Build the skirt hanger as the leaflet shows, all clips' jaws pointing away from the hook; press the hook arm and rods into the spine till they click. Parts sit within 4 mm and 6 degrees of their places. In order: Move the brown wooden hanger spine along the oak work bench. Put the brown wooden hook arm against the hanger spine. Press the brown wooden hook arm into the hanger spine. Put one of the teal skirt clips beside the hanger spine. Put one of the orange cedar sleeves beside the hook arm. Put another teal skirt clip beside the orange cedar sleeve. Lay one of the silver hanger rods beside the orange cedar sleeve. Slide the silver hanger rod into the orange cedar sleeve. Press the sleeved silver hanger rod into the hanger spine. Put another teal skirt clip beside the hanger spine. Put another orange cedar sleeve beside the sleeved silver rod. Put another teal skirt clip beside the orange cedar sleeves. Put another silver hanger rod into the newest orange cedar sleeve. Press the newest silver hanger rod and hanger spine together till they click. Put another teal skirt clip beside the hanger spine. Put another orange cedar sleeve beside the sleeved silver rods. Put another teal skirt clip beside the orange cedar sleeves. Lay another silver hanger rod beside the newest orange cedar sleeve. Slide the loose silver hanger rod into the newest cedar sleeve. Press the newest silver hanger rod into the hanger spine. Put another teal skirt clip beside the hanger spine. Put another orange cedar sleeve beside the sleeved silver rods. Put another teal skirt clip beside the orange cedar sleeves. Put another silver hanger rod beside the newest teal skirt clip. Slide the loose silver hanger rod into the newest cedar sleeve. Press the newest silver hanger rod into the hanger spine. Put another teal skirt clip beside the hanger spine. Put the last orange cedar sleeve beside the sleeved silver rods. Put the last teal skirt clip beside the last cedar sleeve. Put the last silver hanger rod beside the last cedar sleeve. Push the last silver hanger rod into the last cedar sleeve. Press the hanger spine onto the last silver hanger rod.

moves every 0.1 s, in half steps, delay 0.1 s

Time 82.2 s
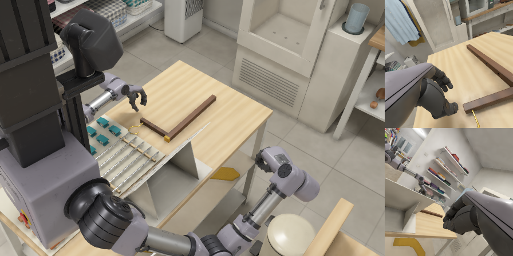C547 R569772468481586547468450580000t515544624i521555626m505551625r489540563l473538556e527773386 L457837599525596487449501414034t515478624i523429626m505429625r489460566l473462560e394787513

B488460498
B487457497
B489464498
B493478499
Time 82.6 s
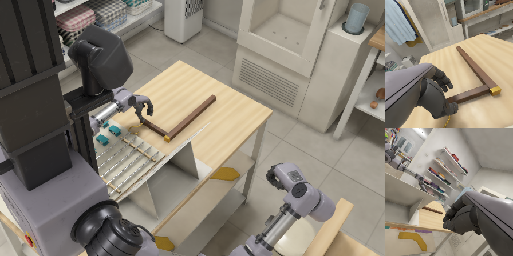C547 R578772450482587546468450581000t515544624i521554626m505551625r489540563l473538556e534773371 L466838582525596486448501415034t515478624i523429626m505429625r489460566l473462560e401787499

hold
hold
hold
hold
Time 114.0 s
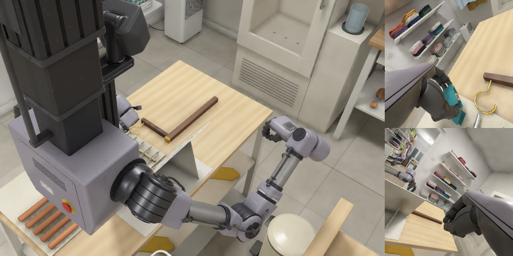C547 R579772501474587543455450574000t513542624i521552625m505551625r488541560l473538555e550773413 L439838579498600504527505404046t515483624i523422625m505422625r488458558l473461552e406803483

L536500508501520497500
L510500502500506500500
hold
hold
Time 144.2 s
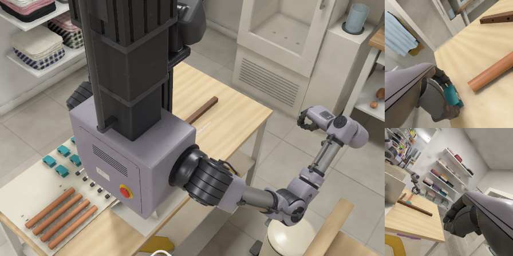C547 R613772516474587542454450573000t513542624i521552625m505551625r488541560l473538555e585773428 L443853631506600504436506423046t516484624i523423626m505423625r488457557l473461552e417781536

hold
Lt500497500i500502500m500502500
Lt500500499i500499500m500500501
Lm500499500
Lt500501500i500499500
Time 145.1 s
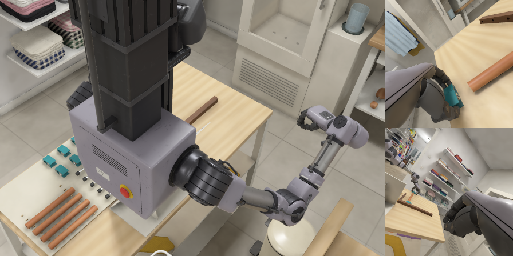C547 R613772516474587542454450573000t513542624i521552625m505551625r488541560l473538555e585773428 L443854631506600504436506423050t516486624i523421626m505421625r488457557l473461552e417781536

hold
Lt499501500i500498500r500501504l500501503
L500484500r500501505l500501505
L497454499r500501505
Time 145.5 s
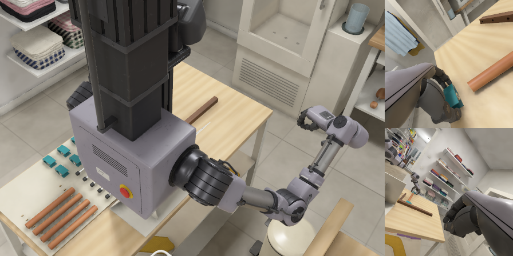C547 R613772516474587542454450573000t513542624i521552625m505551625r488541560l473538555e585773428 L443854631506600504436506423058t516490624i524417626m505417625r488458558l473461553e417781536

L493434488500496500500r500501505l500501504
L491428469500486500500r500501504
L492448447500476500500r500501503l500500502
L493478429497468499500l500500501
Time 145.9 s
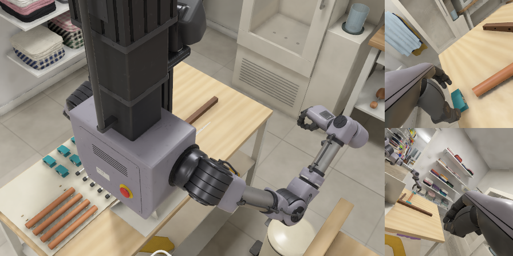C547 R613772516474587542454450573000t513542624i521552625m505551625r488541560l473538555e585773428 L441841628505600504440506420058t515490624i524416626m505417625r489459565l473463558e405782530

L493496420497464499500
L492500421497464499500
L491500419497464499500
L488502418497462499500
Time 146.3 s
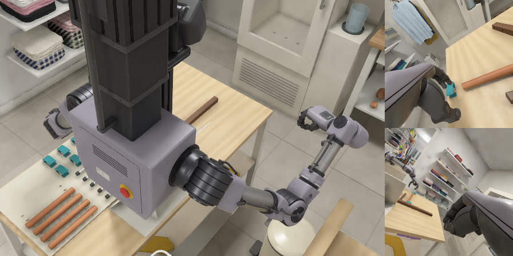C547 R613772516474587542454450573000t513542624i521552625m505551625r488541560l473538555e585773428 L440838612504600504463505407058t515490624i524416626m505417625r489460566l473463559e391785515

L491504419497462499500
L491502419498464501500
L490502422498464501500
L489502420498462501500
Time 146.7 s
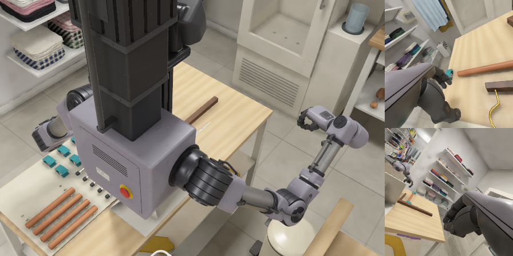C547 R613772516474587542454450573000t513542624i521552625m505551625r488541560l473538555e585773428 L438838594503600504490504401058t515490624i524416626m505417625r489460566l473463559e385787501

L491502439498472501500
L495502469498486501500
hold
hold
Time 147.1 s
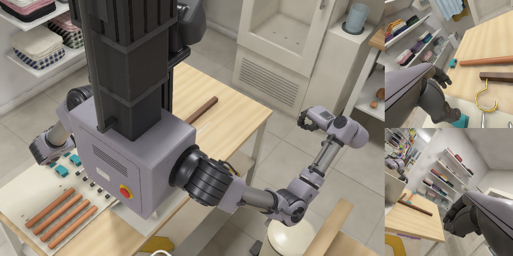C547 R613772515474587542454450574000t513542624i521552625m505551625r488541560l473538555e585773428 L436838581502600504510504401058t515490624i524416626m505417625r489460566l473463559e386790490

hold
hold
hold
L499500498
L499500498
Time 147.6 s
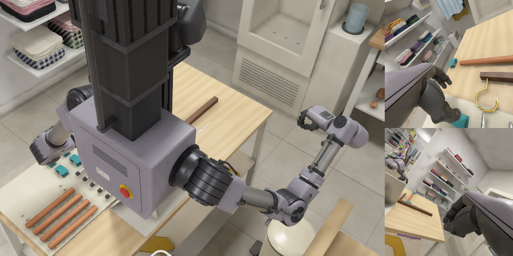C547 R613772516474587542454450573000t513542624i521552625m505551625r488541560l473538555e585773428 L436838581502600503510503401058t515490624i524416626m505417625r489460566l473463559e386790490

hold
hold
L495500467498484501500t500495500i500502499m500503500
L491500434497470499500t500492500i499506499m500507500
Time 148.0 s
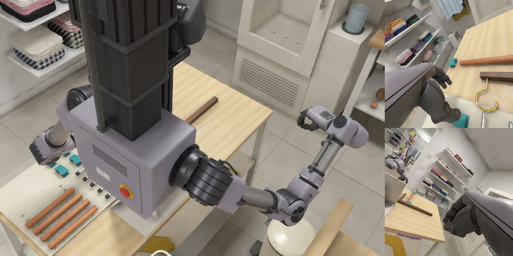C547 R613772516474587542454450573000t513542624i521552625m505551625r488541560l473538555e585773428 L436838581502600503512503401058t515490624i524416626m505417625r489460566l473463559e386790490

L492502421497466499500t500489501i499509500m500510500
L491502423498464501500t500488500i499510500m500511500
L491500425498464501500t500490500i499511500m500511500
L491500423498466501500t500490500i499511500m500510500
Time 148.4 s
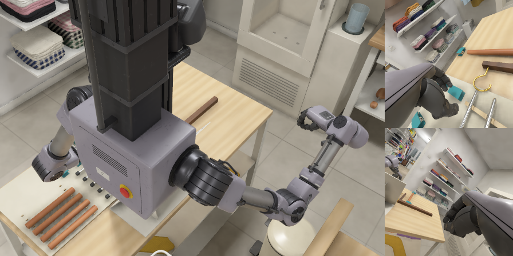C547 R613772516474587542454450573000t513542624i521552625m505551625r488541560l473538555e585773428 L434838564501600502538502407035t515478624i523426625m505428625r489460566l473463559e391794476

L490500422498464501500t500496500i500504500m500505500
L490502422498464501500i500504500m500504500
L491502425496466502500i500501500m500501500
L491502425496464502500t500496499i500503499m500502499r500500499l500500499
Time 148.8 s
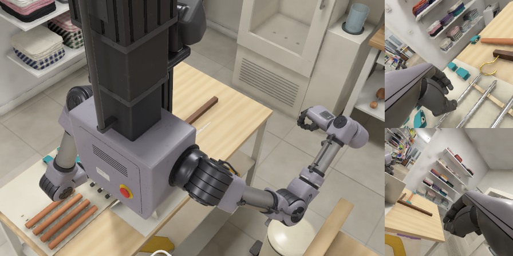C547 R613772516474587542454450573000t513542624i521552625m505551625r488541560l473538555e585773428 L431838546501600502561501421022t516472624i522434625m505436625r489460566l473463559e401797459

L490510428498466501500t499500500i500501500m500501500r500501500l500500501
L492516436498470501500m500500501r500501500l500500501
L495512463498484501500t500498500i500501500m500501500r500500499l500500499
Lt500500501i500501500m500499500r500499500l500500499
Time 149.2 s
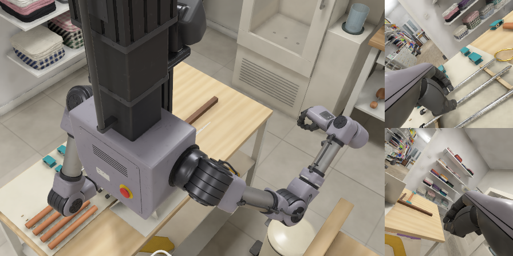C547 R613772515474587542454450574000t513542624i521552625m505551625r488541560l473538555e585773428 L430840531500600500578500438020t515471624i522436625m505437626r489461566l473463560e412795442

Lt500499500m500501499
Lt500495499i500502500m500502499r500500499l500500499
Lt500499500i500501500m500500501r500500501l500500501
Lm500499500
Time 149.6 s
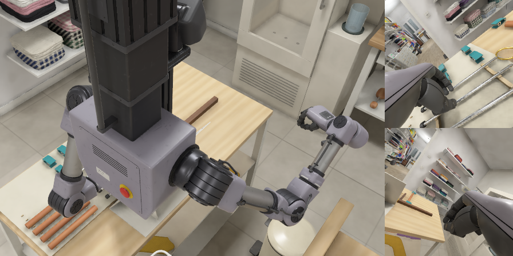C547 R613772516474587542454450573000t513542624i521552625m505551625r488541560l473538555e585773428 L430840531500600500578500438015t515468624i522437625m505438625r489460565l473463558e412795443

L500500500r500500501
Li500499500m500499500
L499504498500498500500t500501500
L500522500
L500540500
L500546500499500498500
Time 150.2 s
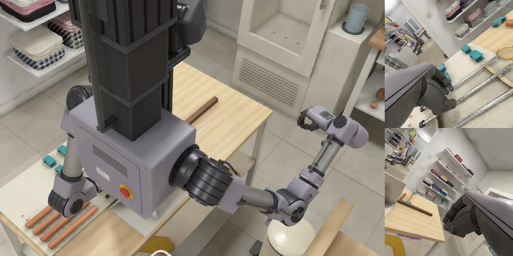C547 R613772516474587542454450573000t513542624i521552625m505551625r488541560l473538555e585773428 L430842531500600500579500438018t515469624i522437625m505436625r489460566l473463560e412795443

L499544498
L500526500
hold
hold
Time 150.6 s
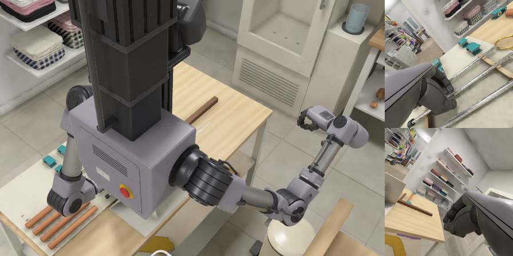C547 R613772516474587542454450573000t513542624i521552625m505551625r488541560l473538555e585773428 L430851531500600500579499438018t515470624i522437625m505436625r489460566l473463560e412795443

hold
Lt500498500i500501500m500502500
Lt500495500i500504500m500505500
Lm500505500
Lt500495500i500504500m500505500
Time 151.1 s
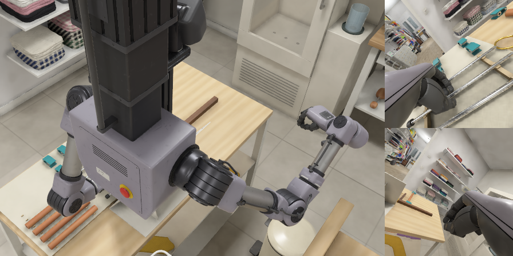C547 R613772516474587542454450573000t513542624i521552625m505551625r488541560l473538555e585773428 L430851531500600500579499438011t515466624i522440625m505440625r489460566l473463560e411795443

Lt500495500i500504500m500505500
Li500504500m500505500
Lt501500500i500504500m500503500
Li500505500m500500499
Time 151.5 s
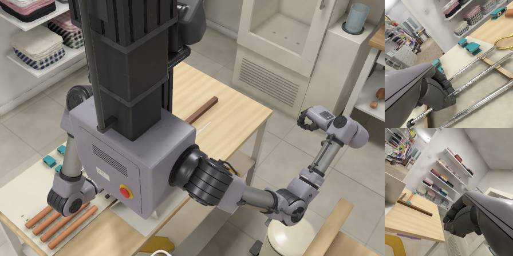C547 R613772516474587542454450573000t513542624i521552625m505551625r488541560l473538555e585773428 L430851531500600500579499438005t515464625i521443625m505444626r489460566l473463560e411795443

Lt501494498i500501499m500503498
Lt501485495i500504498m500506497r500500497l500500498
Lt502478492i499507497m500510496
Lt502479492i499509497r500500497l500500497
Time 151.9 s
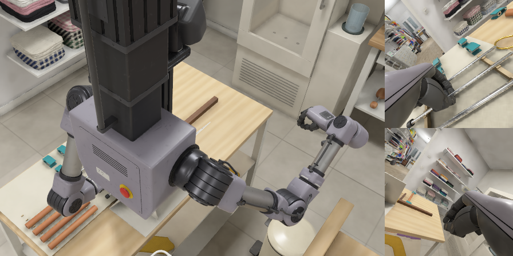C547 R613772516474587542454450573000t513542624i521552625m505551625r488541560l473538555e585773428 L430851531501600500579499438003t515462624i521444625m505444625r489460565l473463559e411795443

L500494500i499509496m500511495r500500497
L500468500r500500497l500500498
L502442504500502500500l500500498
L515440524500512500500r500500497l500500498
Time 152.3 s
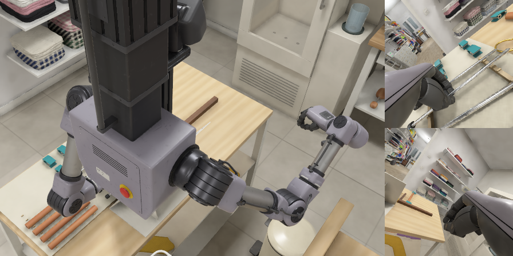C547 R613772516474587542454450573000t513542624i521552625m505551625r488541560l473538555e585773428 L430846531501600500578499438002t515461624i521444625m505445625r489460561l473463556e412795443

L530454548500524500500
L540474566500530500500r500499497l500499498
L541492569500532500500
L541500569500534500500
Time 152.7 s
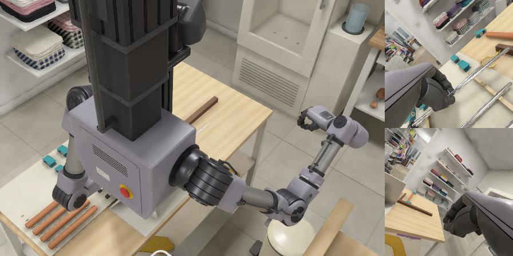C547 R613772516474587542454450573000t513542624i521552625m505551625r488541560l473538555e585773428 L436838542501600499566499425002t515461624i521444625m505445625r488459558l473462554e413798450

L542500571502536499500r500499499l500499498
L542498571502536499500
L543498568500536500500
L543498568500534500500r500499499l500499499
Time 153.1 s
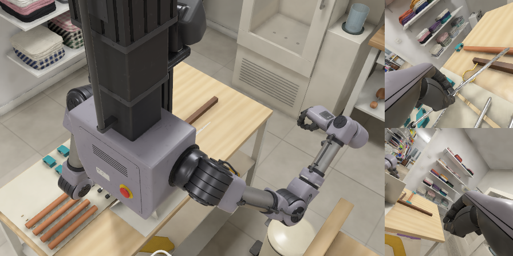C547 R613772516474587542454450573000t513542624i521552625m505551625r488541560l473538555e585773428 L446838558500600499543499410002t515461624i521444625m505445625r488458557l472461552e414802465

L544500570502534499500
L542500571502536499500
L539498564500532500500
L524498540500518500500
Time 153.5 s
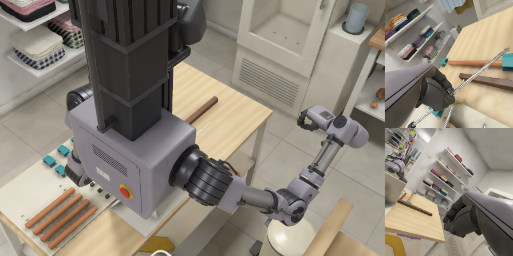C547 R613772516474587542454450573000t513542624i521552625m505551625r488541560l473538555e585773428 L455838574500600499517500402002t515461624i521444625m505445625r488457556l472460551e416804479

L507500512502506499500
hold
hold
hold
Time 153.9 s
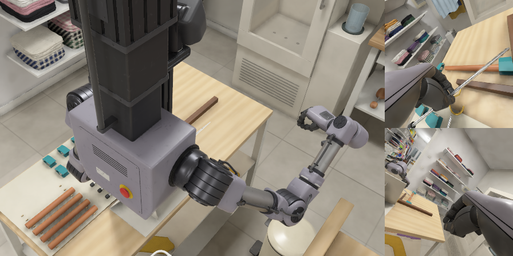C547 R613772516474587542454450573000t513542624i521552625m505551625r488541560l473538555e585773428 L457838577500600500512500401002t515461624i521444625m505445625r488457556l472460551e417804484

B499505500
L500500500 B496514500
B494525500
B492534500
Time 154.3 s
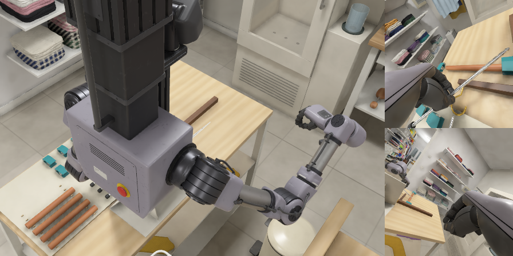C547 R609772517474587542454450573000t513542624i521552625m505551625r488541560l473538555e583773429 L454838578500600500512500401002t515461624i521444625m505445625r488457556l472460551e415804485

B490543500
B488550500
B487556499
B485561499
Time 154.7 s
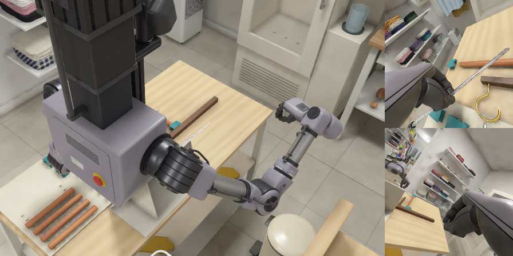C547 R591772526474587542454450574000t513542624i521552625m505551625r488541560l473538555e566773436 L435838587500600500512500401002t515461624i521444625m505445625r488457556l472460551e398804492

B485563500
B484565500
B485564499
B485561499
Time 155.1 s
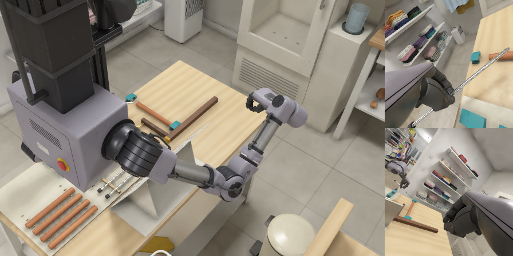C547 R564772538474587542454450574000t513542624i521552625m505551625r488541560l473538555e540773448 L408838599500600500512500401002t515461624i521444625m505445625r488457556l472460551e372804504

B486558500
B487553500
B489546500
B491539500
